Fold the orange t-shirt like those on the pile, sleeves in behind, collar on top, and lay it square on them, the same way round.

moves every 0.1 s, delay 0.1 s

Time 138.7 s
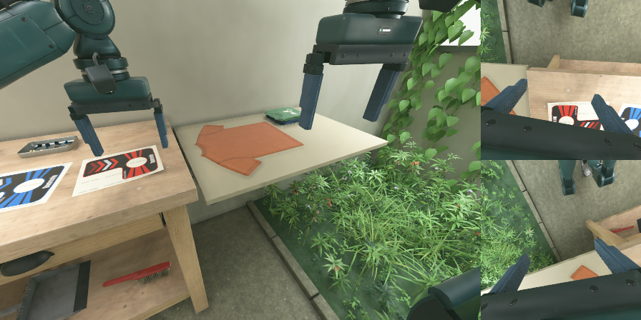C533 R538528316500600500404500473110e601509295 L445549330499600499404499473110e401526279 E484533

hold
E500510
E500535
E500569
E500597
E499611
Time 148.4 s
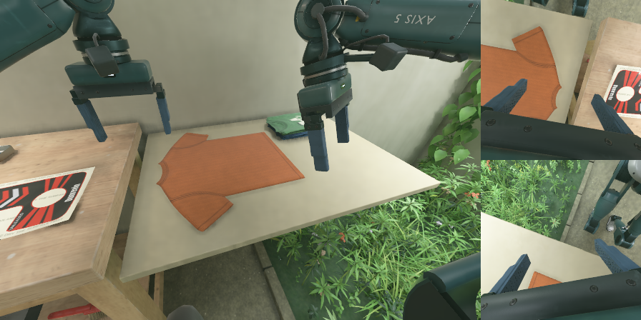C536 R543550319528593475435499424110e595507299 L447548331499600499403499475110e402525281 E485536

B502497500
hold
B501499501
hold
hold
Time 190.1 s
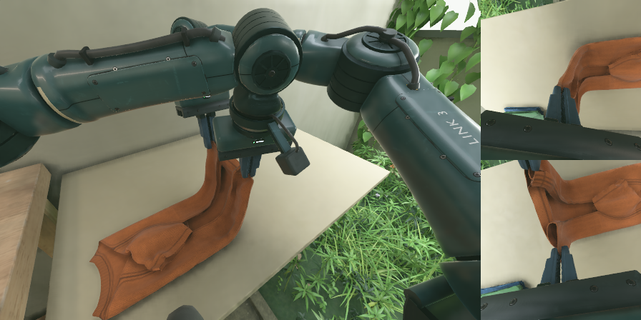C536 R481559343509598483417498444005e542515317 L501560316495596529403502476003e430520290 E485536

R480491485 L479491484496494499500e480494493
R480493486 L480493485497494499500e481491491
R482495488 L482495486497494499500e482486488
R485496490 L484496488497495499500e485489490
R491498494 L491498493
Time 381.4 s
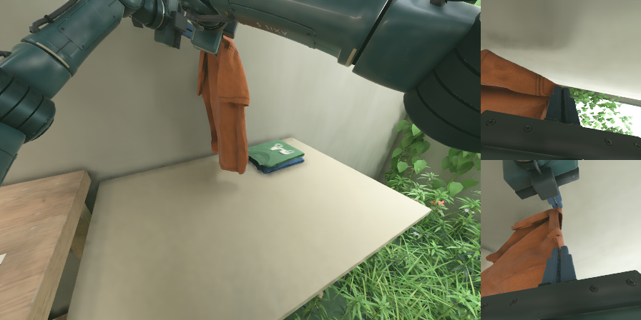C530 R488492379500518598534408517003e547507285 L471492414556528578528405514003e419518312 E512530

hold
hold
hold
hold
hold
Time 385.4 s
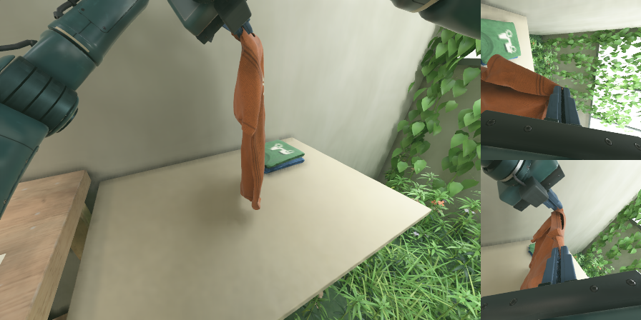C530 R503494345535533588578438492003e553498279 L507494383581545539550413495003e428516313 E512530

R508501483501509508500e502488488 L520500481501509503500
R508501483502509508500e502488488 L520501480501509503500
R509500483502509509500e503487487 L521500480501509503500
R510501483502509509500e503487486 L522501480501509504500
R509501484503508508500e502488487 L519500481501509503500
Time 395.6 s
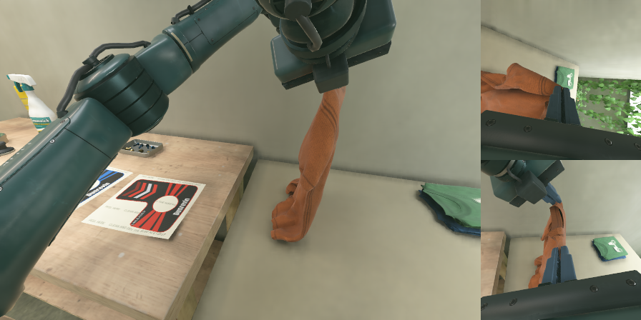C530 R539514327553547570584461462003e580485258 L556514363575564518566431470003e464515312 E512530

R516511493499502502500 L517511492502501505500
R509507495 L511508496
hold
R499500500 L499500500
hold
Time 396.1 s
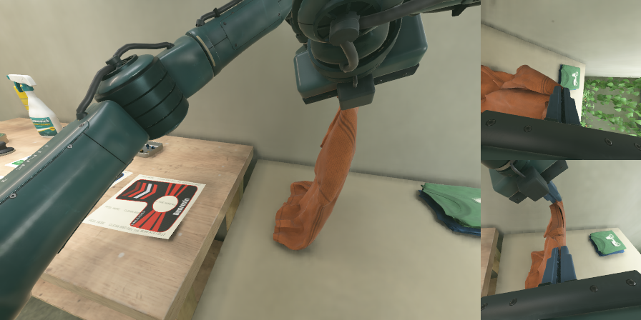C530 R545517325554549569584463461003e584486257 L561518360571568519569436468003e469515310 E512530

hold
hold
hold
hold
R500500500
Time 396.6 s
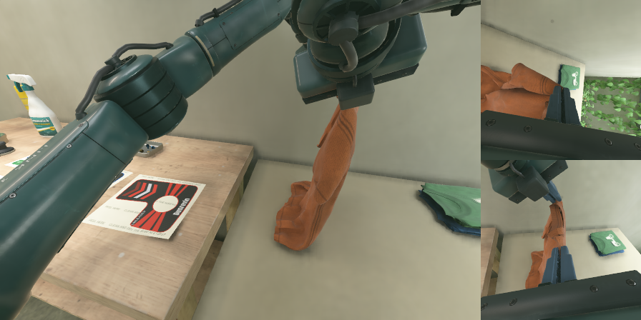C530 R545517325554549569584463461003e584486257 L561518360571568519569436468003e468515310 E512530

hold
hold
hold
hold
hold
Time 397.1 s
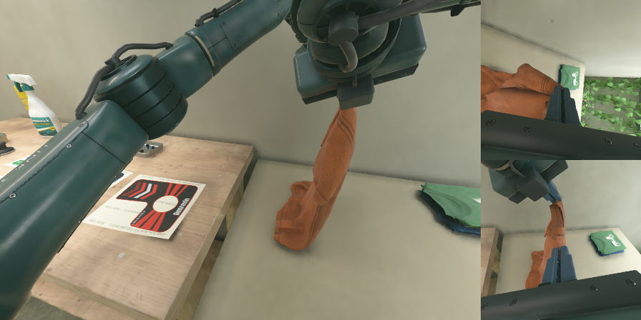C530 R545517325554549569584462461003e584486258 L561518360571568519569436468003e468515310 E512530

hold
hold
hold
hold
hold
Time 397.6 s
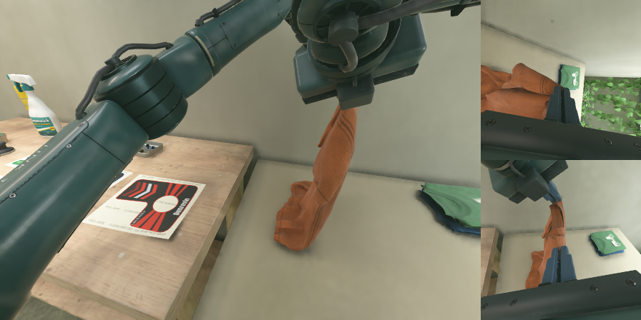C530 R545517325554549569584463461003e584486258 L561518360571568519569436468003e468515310 E512530

hold
hold
hold
hold
hold
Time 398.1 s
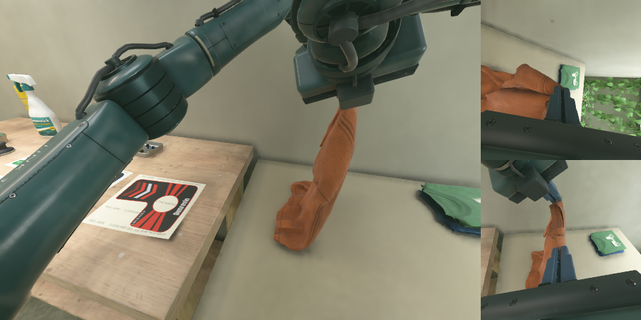C530 R545517325554549569584463461003e584486257 L561518360571568519569436468003e468515310 E512530

hold
hold
hold
hold
hold
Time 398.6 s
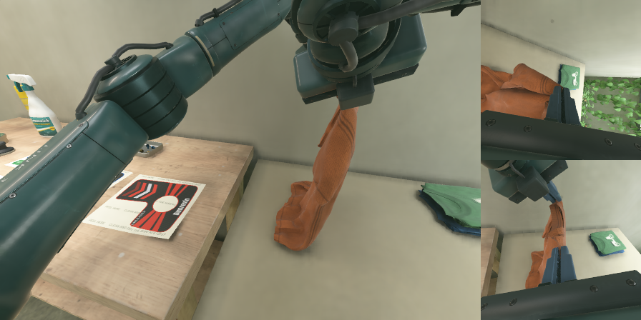C530 R545517325554549569584463461003e584486257 L561518360571568519569436468003e468515310 E512530

hold
hold
hold
L499500501 B500500499
R498500501 L498500501 B500500498
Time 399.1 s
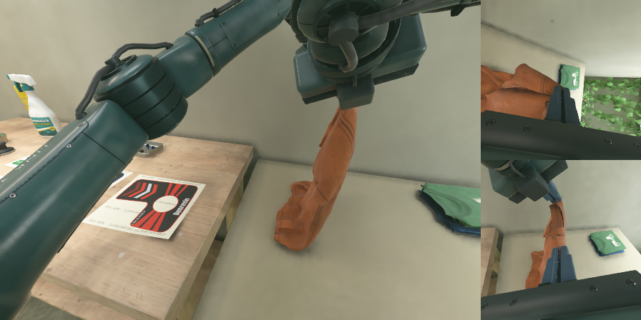C530 R545517325554549569584463461003e584486257 L561518360571568519569436468003e468515310 E512530

R497500501 L496500502 B500500497
R496500502499499500500 L495500502500499500500 B500500495
R495500502499498500500 L493500503500498500500 B500500493
R494500502500498500500 L492500503500498500500e489497502 B500500492
R492500503501498500500 L489500504500498500500 B500500490
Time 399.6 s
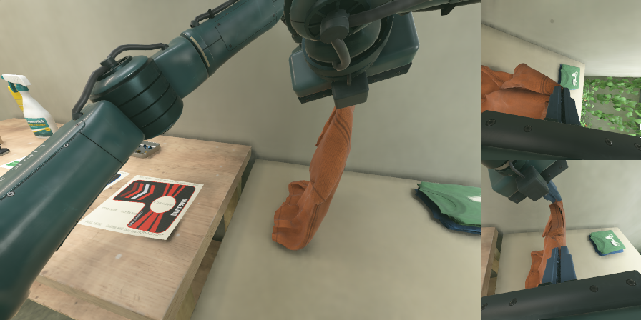C530 R543517326553549569584462462003e583486258 L559518361571567519570435469003e466516311 E512530

R491500504500498500500 L488499505500498500500 B500500489
R490500504500497501500 L487500506500497500500 B500500487
R489500504500497501500 L486500506500497501500 B500500486
R488500504500497500500 L484500505500497501500 B500500485
R487500504500496500500 L482500506500497500500 B500500484
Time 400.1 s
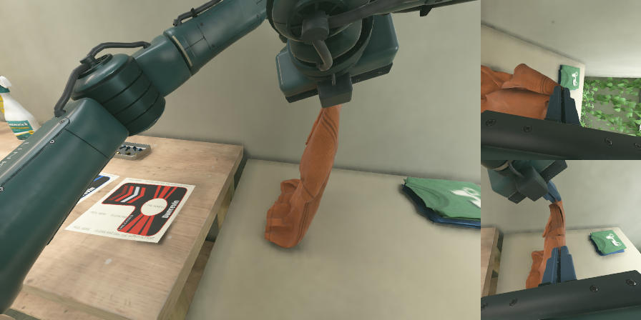C530 R538517328550549571586463466003e580486260 L553518364570568523571436472003e459515313 E512530

R485500505500496500500 L481501506500496500500 B500500482
R485500505500496500500 L480500506500496500500 B500499481
R484500504500496500500 L479499506500496500500 B500499480
R484500504500496500500 L478500507500496500500 B500500479
R483500504500495500500e490498502 L477500506500496500500e479498500 B500500478
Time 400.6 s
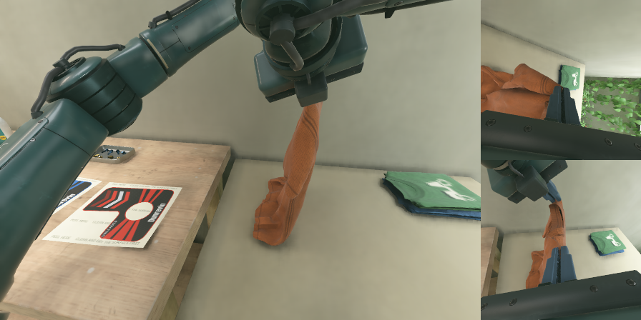C530 R530517330545549575588462472003e576486263 L542518367568567528573436477003e449516315 E512530

R481500504500495500500 L476500506500496500500 B501500478
R481499504500495500500 L476499505500495500500 B501500477
R481500505500495500500 L474501506500495501500 B500500476
R481500504500495501500 L473500506500495501500 B500500476
R480500502500495501500 L474499504500495500500 B500500476
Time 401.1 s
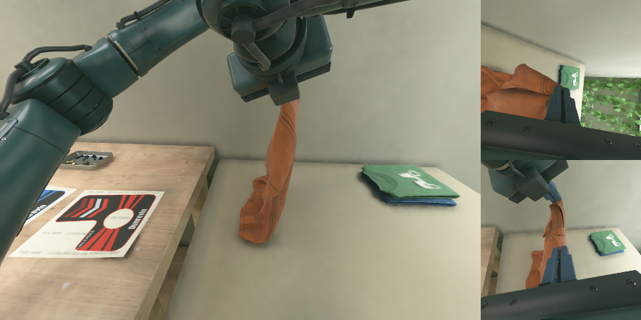C530 R519517333538549579590462480003e569486264 L527518371565568534575436484003e437516315 E512530

R480500503500495500500 L474500504500495500500 B500500476
R479500503500495500500 L473501504500495500500e478500496 B500500475
R480500502500495500500 L473500503500495500500e479499495 B500499475
R480500501500494500500 L473500502500495500500e480500495 B500499475
R480500501500494500500 L474500502500495500500e481501495 B500500476
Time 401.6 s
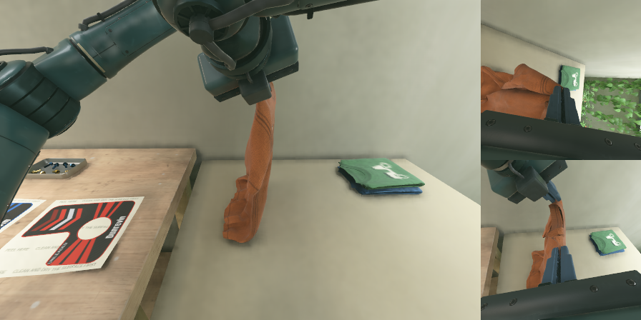C530 R510517334531549581592462488003e564487267 L514518373562567540576435490003e426517313 E512530

R480500501500495500500 L474499502500495500500 B500500476
R480500501500495500500 L473500502500496501500 B500500477
R481500500500495500500 L475500501500496501500 B500500477
R482500500500496501500 L476500500500495500500 B500500478
R482500499500496501500 L476500499500495500500 B500500478
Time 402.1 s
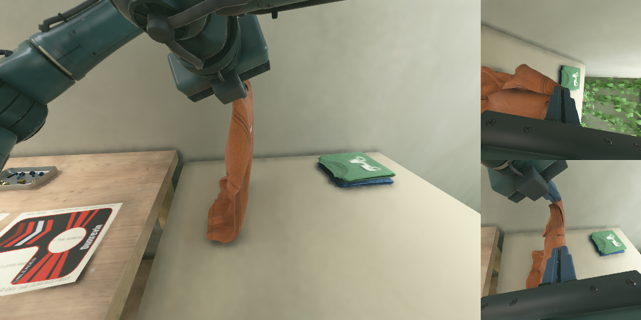C530 R499517335523549584592462497003e558487269 L500518374558567545577436497003e416518310 E512530

R483500499501496500500 L477500499500496500500 B500500479
R484500499501495500500 L479500499500496500500 B500500480
R485500499500496500500 L480500499499496500500e486500492 B500500482
R486500499499496500500 L481500499499497500500e487499492 B500500483
R486500499500496500500 L482500499500497501500 B501499483
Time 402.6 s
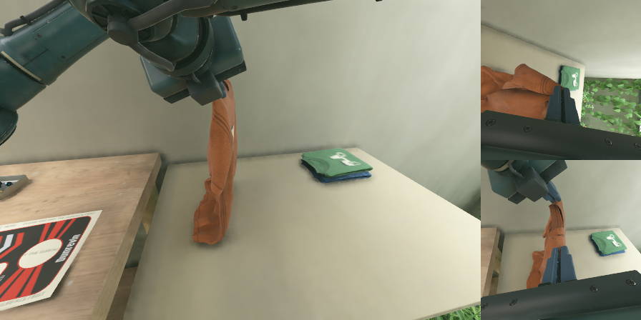C530 R490517335516549586593462504003e554488269 L488518374555567550576435503003e407520307 E512530

R487500499500497500500 L483500499500497501500 B501499484
R489500499500497500500 L485500498500497500500 B500500486
R490500498 L486500498500497500500 B499500488
R491499498500498500500 L487500498500498500500 B500500489
R493500499500498501500 L491500499500498500500 B500500490
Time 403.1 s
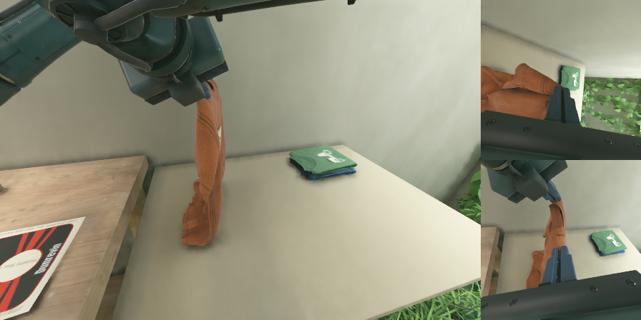C530 R483518334512549586592462509003e550489270 L479518373552567553576436508003e402521304 E512530

R494500500500498501500 L492501500 B500500492
R494500499 L493500499500499500500 B500500494
R495500499500499500500 L495499498 B500500495
L497500500
R499500500500499500500 L498500500 B500500498
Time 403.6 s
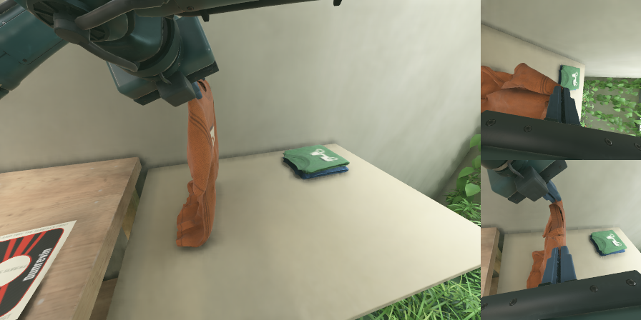C530 R480517334509549587592463512003e548489270 L475518372551567554576435509003e399522302 E512530

L499500500500499500500
hold
hold
hold
hold
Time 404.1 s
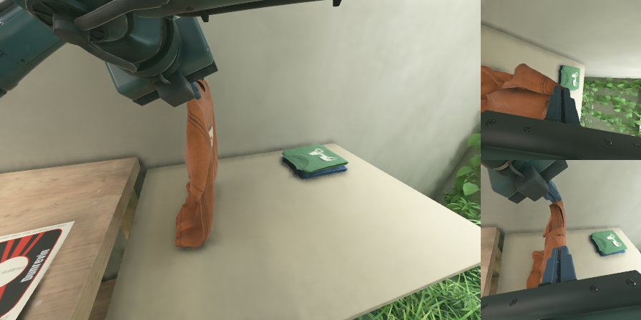C530 R480517334508549587592463512003e548489270 L475518372550567554576435510003e399522302 E512530

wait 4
R511511501499501502500 L511511502499501504500
R522522502497502503500 L523522503498501508500
R528527504496501504500 L529527504497501509500
R528526504496501504500 L528526504498501509500
R526526503497501503500 L526526504498501509500
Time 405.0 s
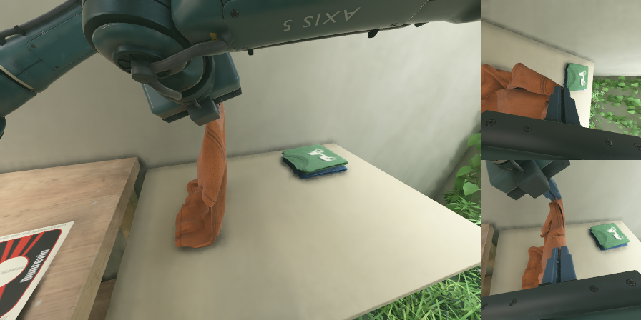C530 R490528335507553584594468512003e559492273 L485528374543575551583446510003e407521307 E512530

R526527503496501503500 L526527504498500508500
R526527503496501504500 L526527503498500508500e523497510
R525527503496501504500 L526527503498501508500e525497510
R525528503496501503500 L525527503498501508500
R525529503496501504500 L524529504498500508500
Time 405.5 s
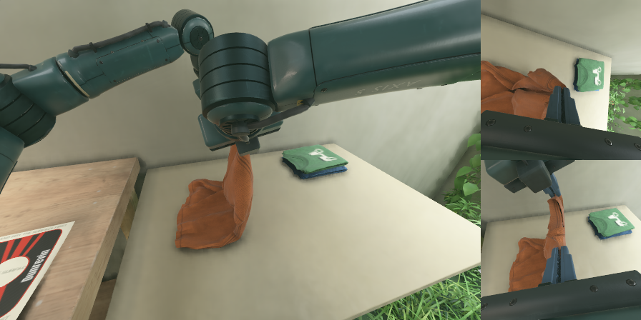C530 R503541337506558581596474512003e571497276 L498541375532582548590458511003e417520312 E512530

R525529503496501504500 L525529503498500508500
R524528502496501503500e524513500 L525529503498500508500
R524529502496501503500e523513499 L525529503498500508500
R523529503496500504500e524516500 L524529503498500508500
R523528503497500504500e524517500 L523528503498501507500
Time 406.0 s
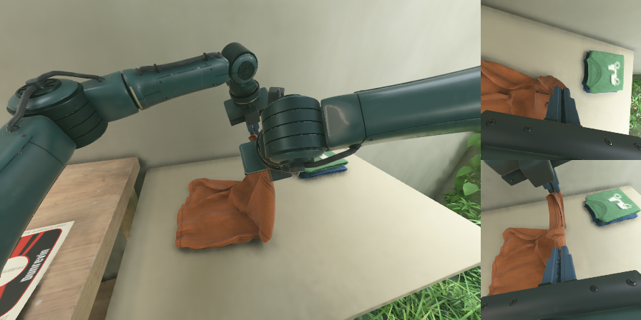C530 R516557338503564577598481512003e584504277 L511557377520587545595472512003e434522317 E512530

R523528503498500504500e523517498 L522528503498501506500
R521527502498500504500 L521528503499500505500
R521527502498500505500 L522527503499500504500
R521526502498500505500 L521526503499500504500
R521526503498500505500 L521526503499500504500
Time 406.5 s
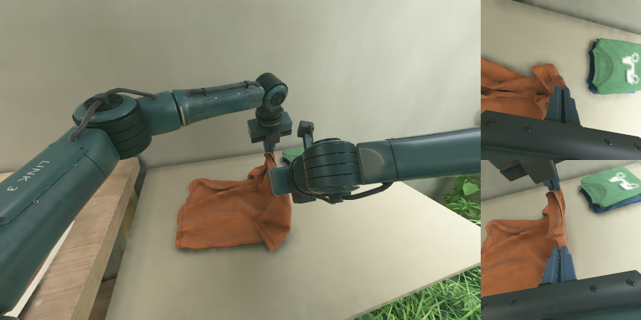C530 R528572340497567574599490513003e597514276 L523572379511590542598482512003e450528319 E512530

R519525502499500505500 L520526503499500504500
R518525502499501505500e518517493 L518525502499500503500
R517523502499501504500e515515493 L517523502500500503500
R515521502499500504500e514515493 L515521502500500502500
R513519501499500504500 L514520502500500502500
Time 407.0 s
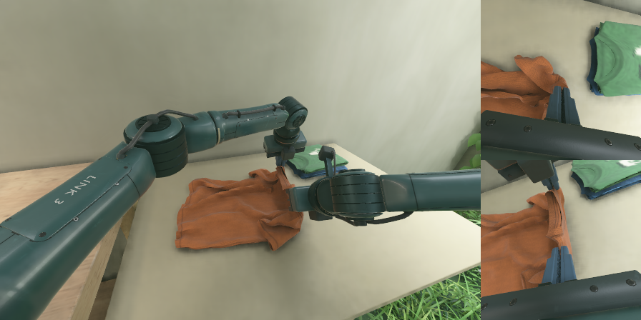C530 R538585341492568573599498512003e607524272 L534585380505591540599489512003e466535317 E512530

R512518502499500504500 L512518502
R511517502500500503500 L511517501500500501500
R511515501500500503500 L510515501
R509514501500500503500 L509514501
R508512501499500503500 L508512501500500501500
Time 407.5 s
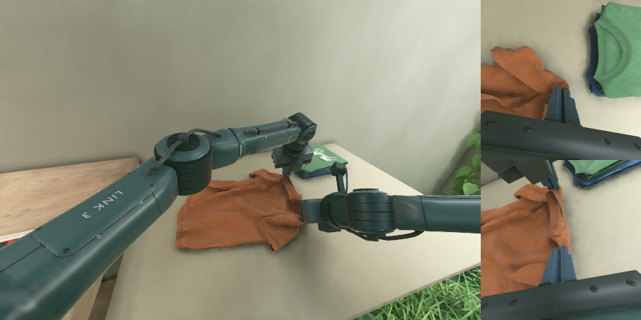C530 R545594342488568572599505512003e613532269 L540595380504592540599491513003e476542314 E512530

R504507500 L504508501
hold
hold
L500500500
hold
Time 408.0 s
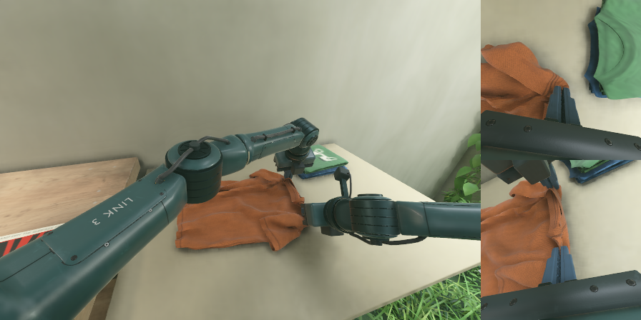C530 R546597342487568572599507512003e615535267 L541597381503592540599491512003e481544312 E512530

R500501500500500500514 L500500499500500500514
R501501500500500500507 L500500500500500500507
R501501501500500500510 L501500500500500500516
R502501501
R503501501500500500520e502499498 L501500499500500500515
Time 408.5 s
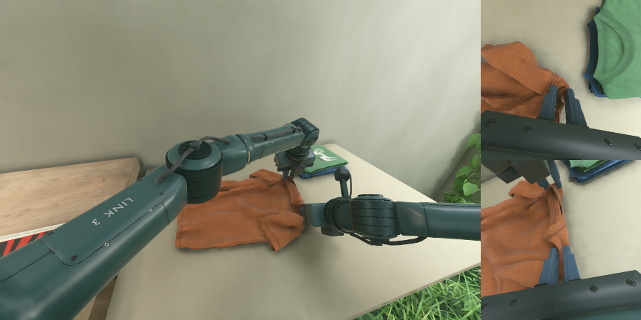C530 R546597342487568572599507512014e615535267 L541597381503592540599491512020e481544312 E512530

R504500501e501497498 L501500500
R505499501500500500506e502497497 L502500500500500500504
R508499501e505500494 L503498499
R510498501e505499493 L504494499500500500503
R511496501e505497492 L504490498
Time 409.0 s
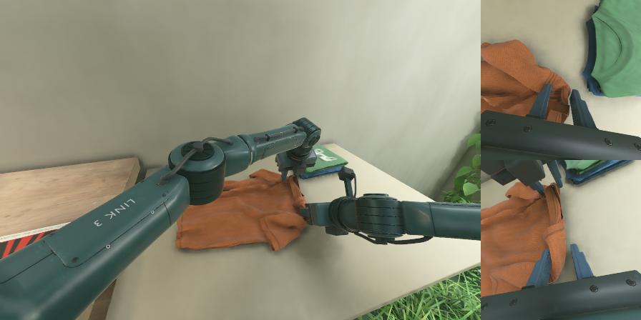C530 R550597342487568572599507512033e616534266 L543597380503592540599491512036e482544311 E512530

R511494501501500500504e507495490 L503486498
R510490501 L501483498502500500500
R506486499500500500500 L498481498504500500500
R504481498 L494478498506499500500e481480508
R504478498 L493475497506499500504
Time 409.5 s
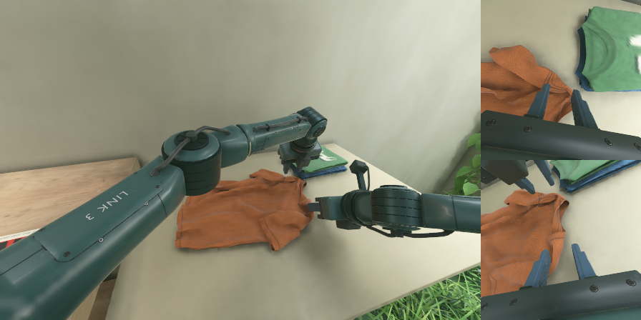C530 R554592342486568572599507512037e619532261 L543588379503590544599491512036e481540312 E512530

R504476498 L492474497505500500500
R503477498500500500503 L490475497505500500500
R501478498e500487493 L487476498504499501500
R500480498e499487494 L486477498504499502500
R499481498 L482478498503500503500
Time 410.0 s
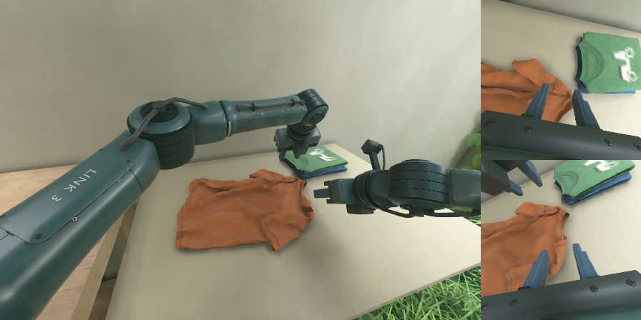C530 R555579341486568572599507512040e620525256 L537574378502585552599490512040e470530315 E512530

R499482498 L478479497503500503500
R498481497 L475478497503500503500
R497481497500500500503 L472479497503500503503
R496481497 L469480498504500503500e470482499
R495482497 L465480498504500503500
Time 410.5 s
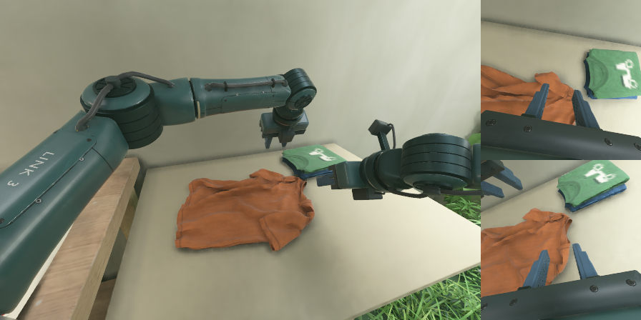C530 R554569339486568572599507512043e620521254 L524563376497582558599495512040e458521316 E512530

R494482497 L462479498503499503500
R494482497 L460480498503499503504
R493482497e495488498 L458481497503500503500
R493484497 L459482497503500503500
R495490498 L473488499
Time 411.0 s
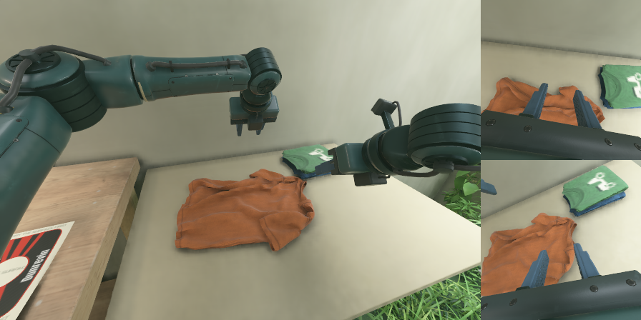C530 R551559337486568572599507512043e617514252 L501551375493577564599499512044e435513313 E512530

hold
hold
hold
B500500501
B500500511
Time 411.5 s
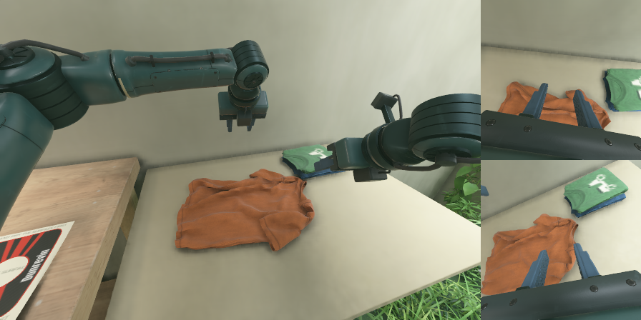C530 R550558337486568572599507512043e617514252 L498550375492577564599500512044e433513313 E512530

B500500528
B500501545
B500501554
B500501555
B500500548
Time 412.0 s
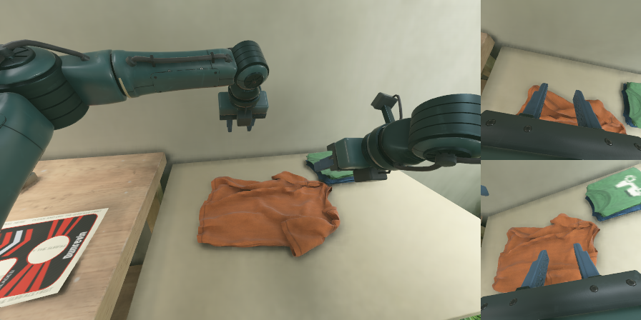C530 R550558337486568572599507512043e618514250 L498550375492577564599500512044e435513314 E512530

B500500534
B500500515
hold
hold
hold
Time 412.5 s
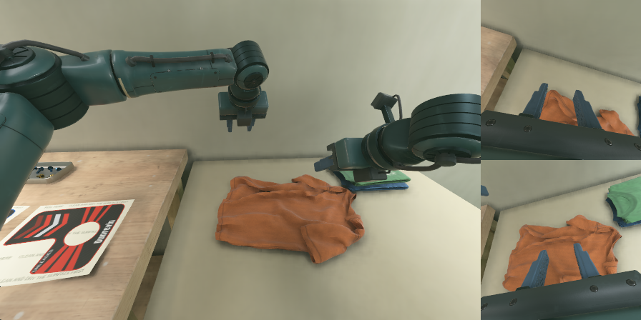C530 R550558337486568572599507512043e617514253 L499550375492577564599500512044e433513313 E512530

hold
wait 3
R500501500e500497501 L500501500e499497501
Re501494502 Le499495502
Re501494503 Le499494502
Re501494502 Le499494502
